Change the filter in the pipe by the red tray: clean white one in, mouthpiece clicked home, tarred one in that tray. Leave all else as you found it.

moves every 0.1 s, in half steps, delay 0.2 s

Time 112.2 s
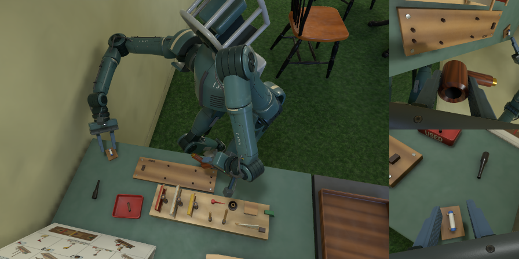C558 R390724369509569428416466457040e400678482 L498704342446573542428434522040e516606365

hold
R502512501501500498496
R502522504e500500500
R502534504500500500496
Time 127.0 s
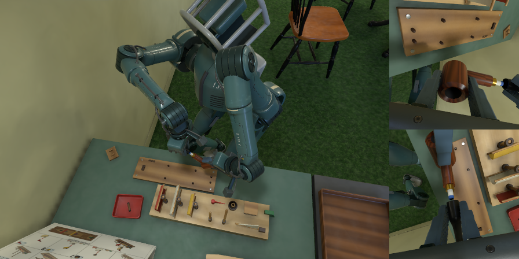C558 R479690348506600498467500406019e433639411 L498704342446573542428434522040e516606365

R510510498500502497500
R507508498497500495500
R503506500496500492500
R503508500496500489500
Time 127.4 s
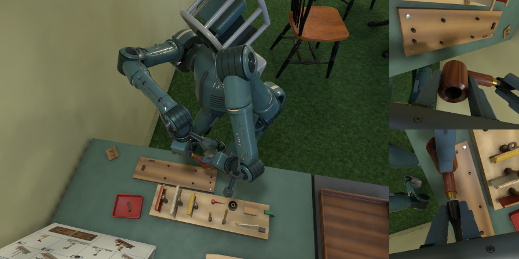C558 R482693347507600498466500406019e434640409 L498704342446573542428434522040e516606365

R504508498498500490500
R506508499
R508504499
R510502498
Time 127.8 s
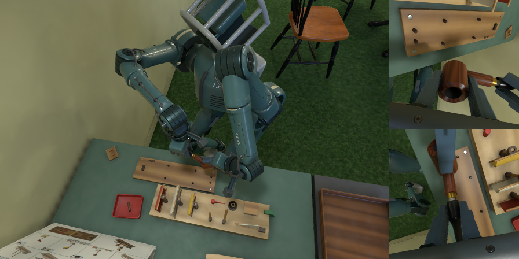C558 R482693347513599496466500406019e431642411 L498705342447574541427435523040e515606365

R507500498
R504496498
R504498498500500503500
R504502498501500506500
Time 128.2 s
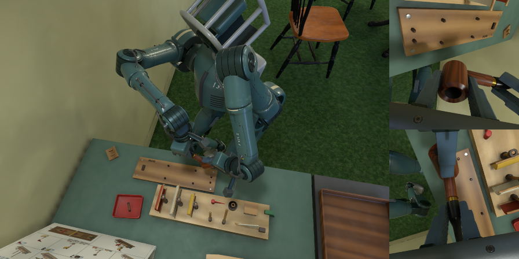C558 R483694347513599496466501406019e431643410 L498704342446573542428434522040e516606365

R504504498504500508500
R501504498505500509500
R500502500502500507500
hold
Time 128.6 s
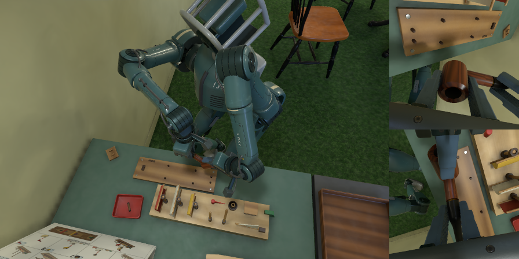C558 R484694346508600498466501406019e434642409 L498704342446573542428434522040e516606365

hold
hold
R505504497
R509510495500500497500
R514512496499500494500
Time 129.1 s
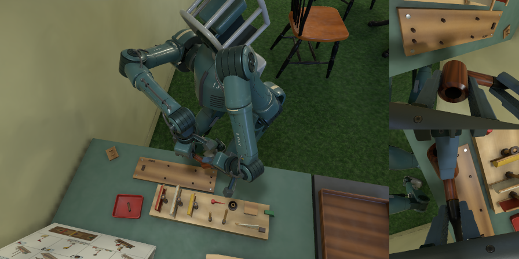C558 R484694347506600498466500406019e435641408 L498704342446573542428434522040e516606365

R517514496498500493500
R519516495
R521518494496498492500
R524518493
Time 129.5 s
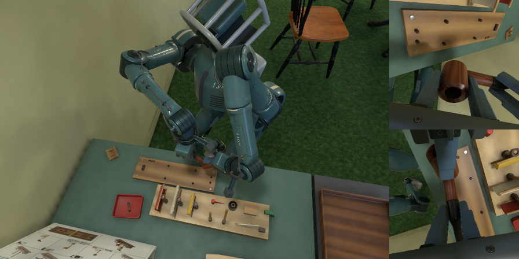C558 R485696346507600498466501406019e436642407 L499705342447574541427436523040e515606365

R526520493496500489500
R526518493
hold
hold
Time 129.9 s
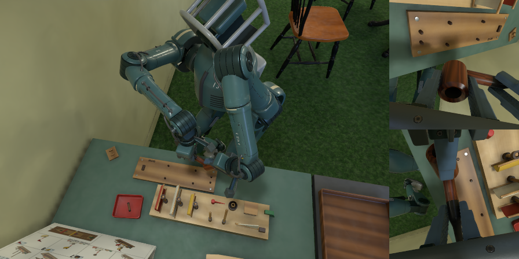C558 R486697345508600498466501406019e435643407 L500706341449576540425438524041e515607365

R514506499500500497500
R506498502502500501500
R497494503502500504500
R492490504503500505500e509484502
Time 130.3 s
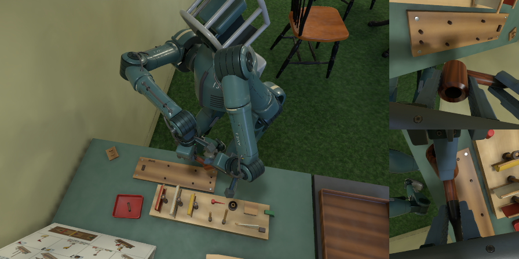C558 R485696346507600498466501406019e436643407 L500705341449575541426437523041e515607365

R492492504502500504500
R493494502
hold
hold
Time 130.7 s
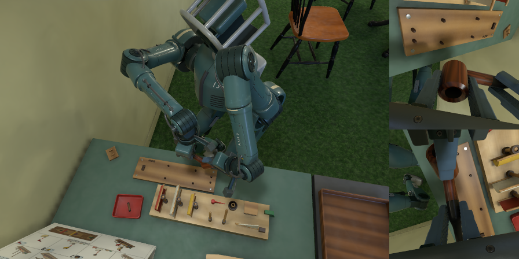C558 R484695346503600500466501406019e437640407 L498704342446573542428434522041e516606365

hold
R500500500
hold
hold
hold
R500500500
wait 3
R500500500500500500515
hold
hold
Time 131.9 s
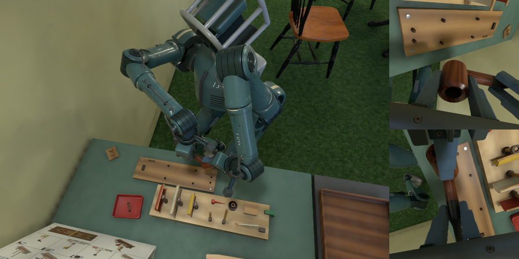C558 R484695346504600500466501406019e437640407 L498704342446573542428434522040e516606365

hold
R500498500500500500511
R503490500
R507480498
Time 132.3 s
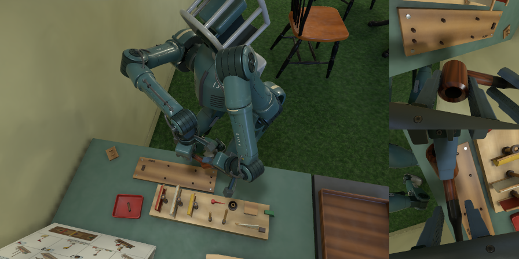C558 R484695346503600500466501406038e437640407 L498704342446573542428434522040e516606364

R507468498
R496458499 L504500498498500499500
R464454512500498500500 L519504495498502493500
R431456524500496500500 L542508490494504485500
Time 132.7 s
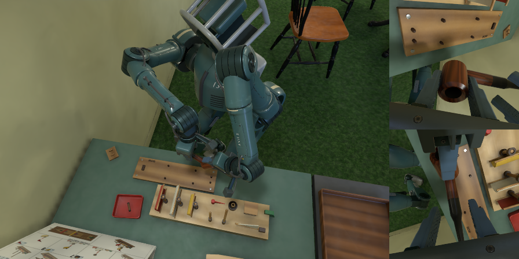C558 R485690346504600500466501406045e438639407 L498704342446573542428434522040e516606364

R411458530500494500500 L575514481492504475500
R408464530 L607518471489506470500
R428474524500498500500e466490542 L624524462489506470500
R457484514500498500500e481492526 L628526460490506471500
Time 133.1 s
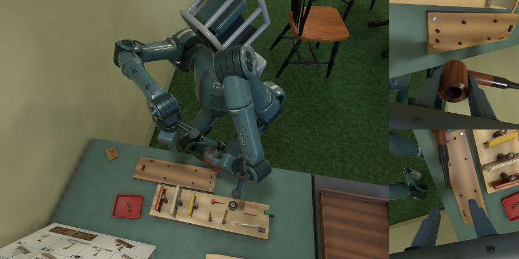C558 R470680351503600499469501405045e431636414 L510707339457581539421445527040e515607364

R482492506 L630528459489506473500
L629530456488506474500
L626534454489506473500
L626538451489506473500
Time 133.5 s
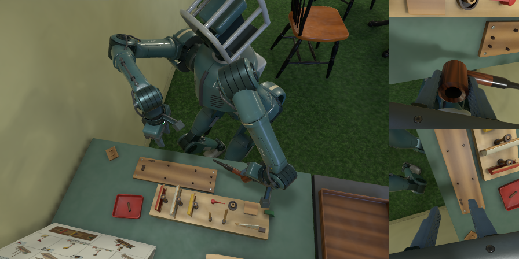C558 R461677354504600499470500405045e426635420 L538712330476591533413464534040e517608354

L619548450486508470500
L608556454484508469500
L578562465486506473500
L549560478490504481500
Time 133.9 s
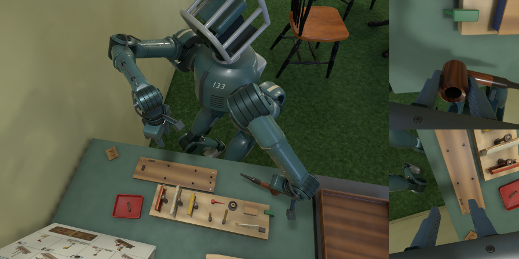C558 R462677354503600499470500405045e426635420 L563721320496597525410486541040e522614338

L522544489495502491500
L507524495
L501510498
hold
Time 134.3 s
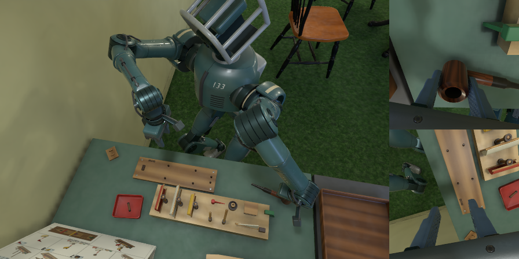C558 R461677354503600499470500405045e426635420 L573732316508598520410499544040e526620328

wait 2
L499502502
L500506500
L500510500
L498510499
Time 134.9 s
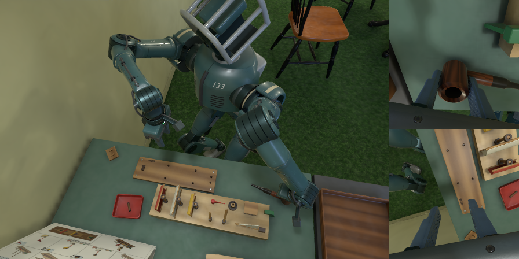C558 R461677354503600499470500405045e426635420 L573733316508598519410499544040e527621327

L500510500
L500510500
L500500500
hold
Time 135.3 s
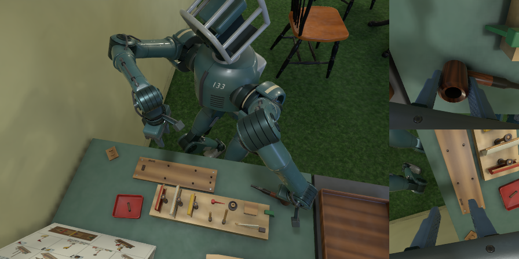C558 R461677354503600499470500405045e426635420 L573735316508598519410499544040e528622326

hold
hold
hold
hold
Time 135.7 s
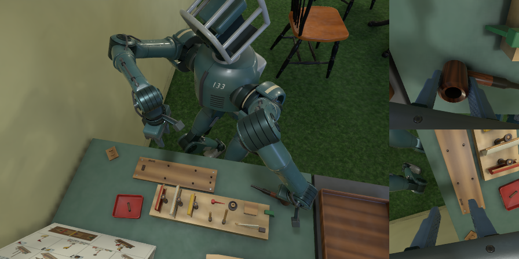C558 R461677354503600499470500405045e426635420 L573735316508598519410499544040e528622326

L500500500500500500518
hold
hold
hold
L500498500500500500522
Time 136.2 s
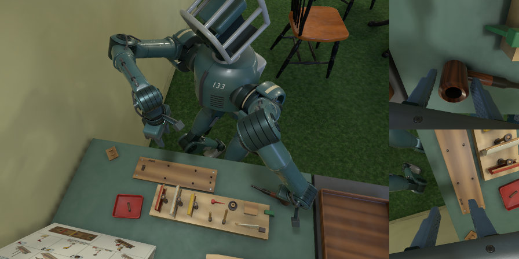C558 R461677354503600499470500405045e426635420 L573735316508598519410499544058e528622326

L500490500
L500478500
L500456500
L500434500
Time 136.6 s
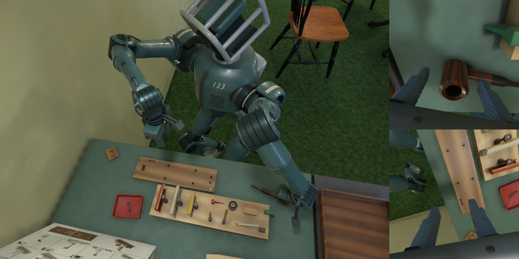C558 R461677354503600499470500405045e426635420 L573733316508598520410499543080e527621326

L498414499
L497404495
L496398492
L496400492
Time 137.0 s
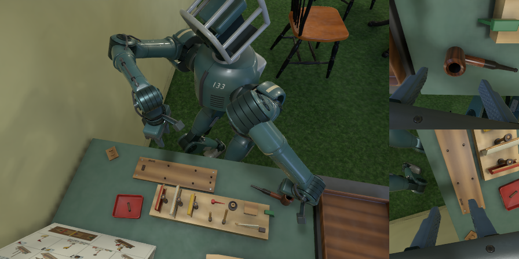C558 R461677354503600499470501405045e426635420 L572718315508598519410499543080e522616335

L498422493
L498452496
L500476497
hold
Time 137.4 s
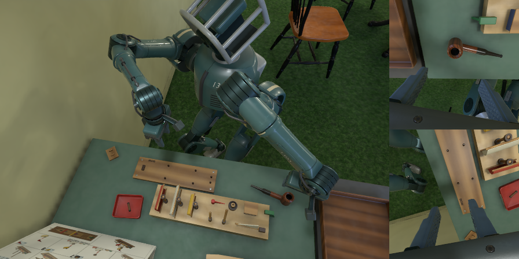C558 R461677354503600499470500405045e426635420 L572699314508598519410499543080e517612346

hold
hold
hold
hold
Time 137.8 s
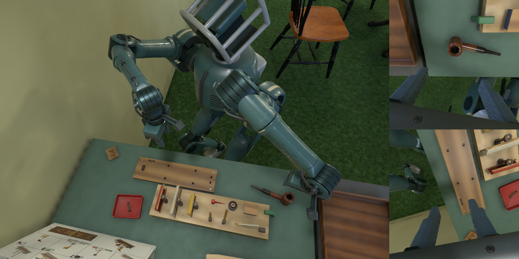C558 R461677354503600499470500405045e426635420 L572697314508598519410499543080e516612348

hold
hold
hold
hold
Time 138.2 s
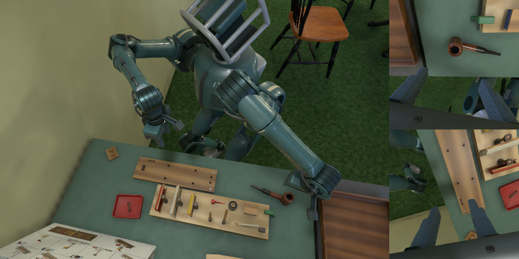C558 R461677354503600499470500405045e426635420 L572697314508598519410499544080e516612347

hold
hold
hold
hold
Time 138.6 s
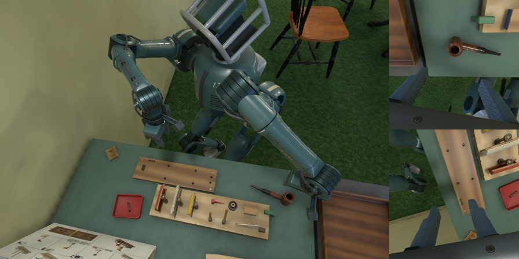C558 R461677354503600499470500405045e426635420 L572697314508598519410499544080e516612347

done
